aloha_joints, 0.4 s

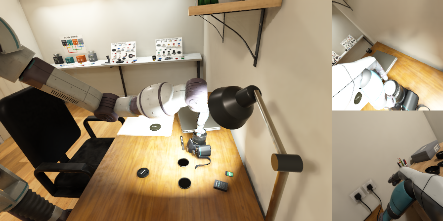R joints -16 15 37 118 50 -18 49, 460 -578 916, 88 32 -35, 39 -90 17, 119, tips 21 -14 152, 30 130 154, 6 130 155. L joints 56 15 -34 82 -3 -111 78, 782 204 868, -12 0 -99, -47 -88 6, 35, tips 22 -20 153, 22 -96 154, 9 -55 85. Torso joints 522. Base. Camera 571 -462 1348, 7 88 -47, 99 -13 -9
[0.978, 0.265, -0.587, 1.431, -0.056, -1.943, 1.367, 0.30, 0.022, -0.020, 0.153, 0.022, -0.096, 0.154, 0.009, -0.055, 0.085, -0.287, 0.267, 0.650, 2.061, 0.881, -0.310, 0.862, 1.00, 0.021, -0.014, 0.152, 0.030, 0.130, 0.154, 0.006, 0.130, 0.155, 0.522, 0.000, 0.000, 0.000]

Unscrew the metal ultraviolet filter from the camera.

[0.978, 0.264, -0.587, 1.431, -0.056, -1.943, 1.367, 0.35, 0.021, -0.015, 0.153, 0.022, -0.100, 0.154, 0.009, -0.054, 0.093, -0.287, 0.267, 0.650, 2.061, 0.881, -0.310, 0.862, 1.00, 0.021, -0.014, 0.152, 0.030, 0.130, 0.154, 0.006, 0.130, 0.155, 0.522, 0.000, 0.000, 0.000]
